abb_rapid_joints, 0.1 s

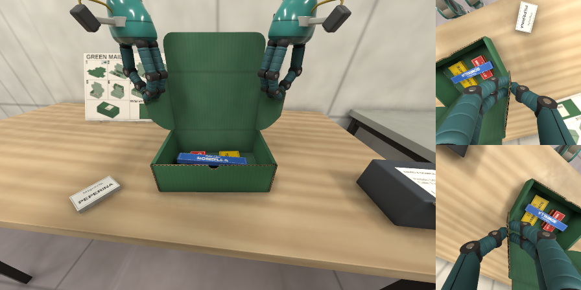R joints 86 45 -61 85 84 -95 -64, 530 -132 199, 5 1 -100, -49 87 -2, 0, tips 0 -8 145, 12 8 146, -12 8 146. L joints 87 48 -64 86 87 -94 -63, 526 151 198, 3 1 -100, 47 88 2, 0, tips 0 9 145, 12 -6 146, -12 -7 147. Torso joints 480. Base. Head 0 33. Camera 197 0 275, 84 0 -55, 0 -100 0
T_ROB_R: MoveAbsJ [86.0,45.3,-61.0,84.5,84.0,-95.5,-63.7], vmax, fine, tool0;
T_ROB_R: g_MoveTo 0.0;
T_ROB_R: Set_thumb [0.0,-7.9,144.9];
T_ROB_R: Set_index [11.5,7.6,145.5];
T_ROB_R: Set_middle [-11.5,7.8,145.9];
T_ROB_L: MoveAbsJ [87.2,48.5,-64.4,85.7,86.7,-94.1,-63.1], vmax, fine, tool0;
T_ROB_L: g_MoveTo 0.0;
T_ROB_L: Set_thumb [0.0,9.1,145.2];
T_ROB_L: Set_index [11.5,-5.5,145.8];
T_ROB_L: Set_middle [-11.5,-7.3,146.6];
Set_torso [480.0];
Set_base [0.0,0.0,0.0];
Set_head [0.0,33.0];

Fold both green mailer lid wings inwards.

T_ROB_R: MoveAbsJ [85.8,44.1,-60.3,85.8,83.5,-95.8,-48.1], vmax, fine, tool0;
T_ROB_R: g_MoveTo 0.4;
T_ROB_R: Set_thumb [0.0,1.2,140.7];
T_ROB_R: Set_index [11.5,2.3,143.4];
T_ROB_R: Set_middle [-11.5,1.3,143.0];
T_ROB_L: MoveAbsJ [87.1,47.5,-63.8,87.3,85.7,-93.8,-47.7], vmax, fine, tool0;
T_ROB_L: g_MoveTo 0.3;
T_ROB_L: Set_thumb [0.0,-0.9,140.7];
T_ROB_L: Set_index [11.5,-0.4,143.7];
T_ROB_L: Set_middle [-11.5,0.6,143.4];
Set_base [0.1,-0.1,0.0];
